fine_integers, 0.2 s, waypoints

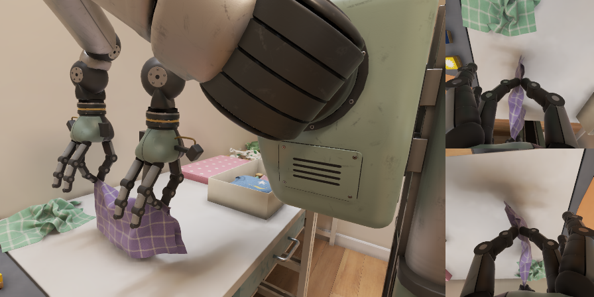R 331 132 150, 4 -1 -100, -1 100 -1, 0, tips 0 -10 144, 23 78 145, 0 5 146, -23 78 145. L 553 135 154, -2 0 -100, 0 -100 0, 0, tips 0 10 145, 23 -78 145, 0 -6 147, -23 -77 145. Base. Camera -16 452 352, 54 -82 -19, -83 -55 5
33060,13220,14993,-210,31037,-196,0,0,-1043,14407,2303,7801,14471,0,540,14597,-2303,7771,14501,55335,13541,15397,31390,53,-343,0,0,1047,14488,2303,-7788,14495,0,-596,14662,-2303,-7717,14496,0,0,0

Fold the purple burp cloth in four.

33011,12570,14220,-207,31034,-22,0,0,326,13757,2303,7794,14466,0,-1502,13476,-2303,7742,14514,55433,12871,14605,31504,48,-340,0,0,-468,13807,2303,-7780,14497,0,1707,13404,-2303,-7725,14489,-3,-15,4
